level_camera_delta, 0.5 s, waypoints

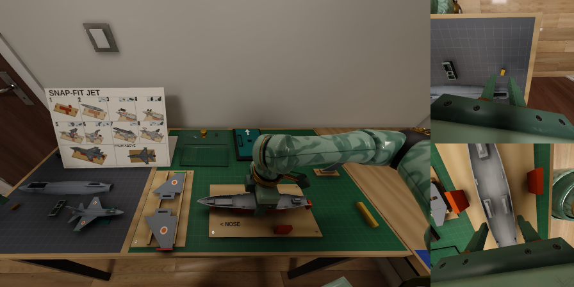R 122 436 217, -1 100 0, 1 0 -100, 63. L -641 423 214, 0 100 1, -97 0 23, 26. Base. Camera 1287, 0 68 73, 100 0 0

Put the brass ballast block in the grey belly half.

R500477500499500500500 L499521503 B500500500
